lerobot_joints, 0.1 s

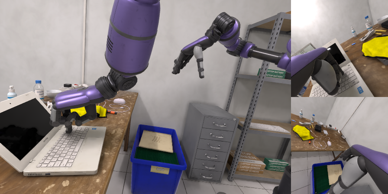R joints 109 11 -82 108 69 -99 93, 660 67 332, 0 0 -100, 100 0 0, 168, tips 26 -19 216, 37 182 218, 7 183 219, -22 184 213, -49 181 180. L joints -44 130 10 107 42 -54 134, 777 755 40, 20 12 -97, -55 -81 -21, 0, tips 37 -77 140, 31 -81 217, 10 -77 130, -17 -70 116, -39 -68 104. Torso joints 397. Camera 172 932 350, 68 -70 -22, -69 -71 13
{"right_j1.pos": 108.7, "right_j2.pos": 11.4, "right_j3.pos": -82.1, "right_j4.pos": 107.7, "right_j5.pos": 68.9, "right_j6.pos": -99.5, "right_j7.pos": 92.9, "right_grip.pos": 100, "right_thumb_x.pos": 26.2, "right_thumb_y.pos": -18.5, "right_thumb_z.pos": 216.2, "right_index_x.pos": 36.9, "right_index_y.pos": 182.3, "right_index_z.pos": 218.3, "right_middle_x.pos": 6.9, "right_middle_y.pos": 183.1, "right_middle_z.pos": 219.3, "right_ring_x.pos": -21.9, "right_ring_y.pos": 183.8, "right_ring_z.pos": 212.8, "right_little_x.pos": -49.1, "right_little_y.pos": 180.7, "right_little_z.pos": 180.0, "left_j1.pos": -44.2, "left_j2.pos": 129.6, "left_j3.pos": 9.8, "left_j4.pos": 106.5, "left_j5.pos": 41.9, "left_j6.pos": -54.4, "left_j7.pos": 134.4, "left_grip.pos": 0, "left_thumb_x.pos": 37.2, "left_thumb_y.pos": -76.8, "left_thumb_z.pos": 140.5, "left_index_x.pos": 30.8, "left_index_y.pos": -81.0, "left_index_z.pos": 217.0, "left_middle_x.pos": 10.5, "left_middle_y.pos": -76.5, "left_middle_z.pos": 129.9, "left_ring_x.pos": -17.4, "left_ring_y.pos": -70.2, "left_ring_z.pos": 115.7, "left_little_x.pos": -39.1, "left_little_y.pos": -68.0, "left_little_z.pos": 104.4, "t1.pos": 397.2}

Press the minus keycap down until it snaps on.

{"right_j1.pos": 108.7, "right_j2.pos": 11.3, "right_j3.pos": -82.1, "right_j4.pos": 107.5, "right_j5.pos": 68.8, "right_j6.pos": -99.4, "right_j7.pos": 92.8, "right_grip.pos": 100, "right_thumb_x.pos": 26.1, "right_thumb_y.pos": -18.5, "right_thumb_z.pos": 216.2, "right_index_x.pos": 36.9, "right_index_y.pos": 182.3, "right_index_z.pos": 218.3, "right_middle_x.pos": 6.9, "right_middle_y.pos": 183.1, "right_middle_z.pos": 219.3, "right_ring_x.pos": -22.0, "right_ring_y.pos": 183.8, "right_ring_z.pos": 212.8, "right_little_x.pos": -49.1, "right_little_y.pos": 180.7, "right_little_z.pos": 180.0, "left_j1.pos": -45.2, "left_j2.pos": 129.5, "left_j3.pos": 10.2, "left_j4.pos": 106.2, "left_j5.pos": 41.3, "left_j6.pos": -54.4, "left_j7.pos": 135.0, "left_grip.pos": 0, "left_thumb_x.pos": 37.3, "left_thumb_y.pos": -77.6, "left_thumb_z.pos": 140.4, "left_index_x.pos": 30.3, "left_index_y.pos": -84.1, "left_index_z.pos": 217.7, "left_middle_x.pos": 10.4, "left_middle_y.pos": -76.6, "left_middle_z.pos": 129.9, "left_ring_x.pos": -17.2, "left_ring_y.pos": -69.9, "left_ring_z.pos": 116.0, "left_little_x.pos": -39.2, "left_little_y.pos": -68.2, "left_little_z.pos": 104.6, "t1.pos": 397.2}
